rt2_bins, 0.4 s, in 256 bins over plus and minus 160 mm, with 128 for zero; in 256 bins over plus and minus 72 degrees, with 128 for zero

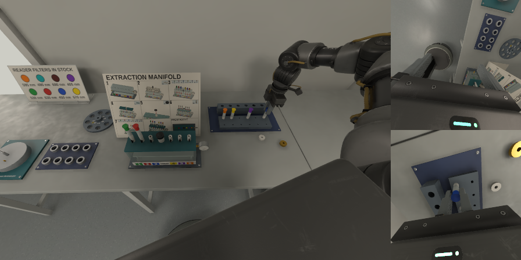R 504 -573 76, 1 0 -100, -94 34 -1, 19. L 420 420 380, -1 0 -100, 92 -39 0, 110. Base. Head -21 52. Camera 120 -27 621, 57 -22 -79, -36 -93 0

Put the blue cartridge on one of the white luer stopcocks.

0 128 128 168 128 128 128 219 128 128 128 128 128 128 0 128 128 128 128 128
